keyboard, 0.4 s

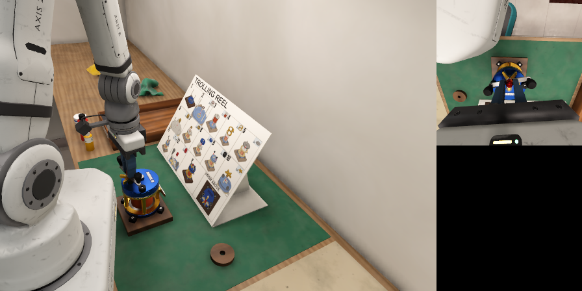R -188 490 604, 0 100 0, -59 0 81, 17. Base. Camera 1450, 4 55 83, 100 -7 0

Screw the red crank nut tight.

> e3 x17
